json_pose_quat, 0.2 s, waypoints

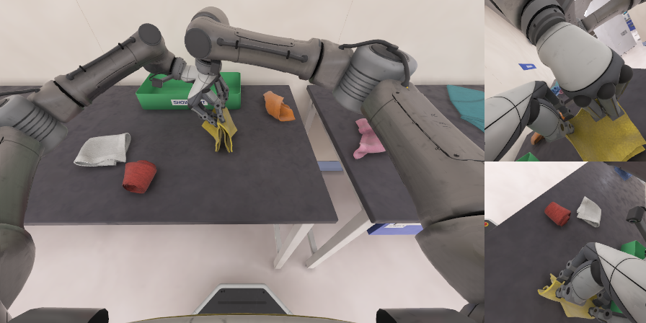R 601 83 138, 0 -42 -91, 0 91 -42, 4, tips 15 32 135, 25 52 135, 5 53 136, -11 49 131. L 692 75 143, -1 -42 -91, 0 91 -42, 3, tips 16 -37 135, 26 -56 136, 2 -55 135, -12 -50 131. Base. Head 0 49. Camera 135 1 482, 66 0 -75, 0 -100 0
{"right": {"position": [0.601, 0.083, 0.138], "rotation": [0.001, 0.000, -0.977, 0.215], "gripper": 0.004, "thumb": [0.015, 0.032, 0.135], "index": [0.025, 0.052, 0.135], "middle": [0.005, 0.053, 0.136], "ring": [-0.011, 0.049, 0.131]}, "left": {"position": [0.692, 0.075, 0.143], "rotation": [0.005, 0.001, -0.977, 0.214], "gripper": 0.003, "thumb": [0.016, -0.037, 0.135], "index": [0.026, -0.056, 0.136], "middle": [0.002, -0.055, 0.135], "ring": [-0.012, -0.050, 0.131]}, "base": [0.000, 0.000, 0.000], "head": [0.001, 0.850]}

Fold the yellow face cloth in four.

{"right": {"position": [0.600, 0.114, 0.115], "rotation": [0.000, -0.001, -0.977, 0.215], "gripper": 0.001, "thumb": [0.022, 0.081, 0.111], "index": [0.018, 0.029, 0.122], "middle": [0.005, 0.039, 0.128], "ring": [-0.011, 0.045, 0.129]}, "left": {"position": [0.692, 0.105, 0.119], "rotation": [0.005, 0.001, -0.977, 0.215], "gripper": 0.000, "thumb": [0.023, -0.084, 0.110], "index": [0.018, -0.029, 0.122], "middle": [0.005, -0.044, 0.128], "ring": [-0.011, -0.045, 0.128]}}
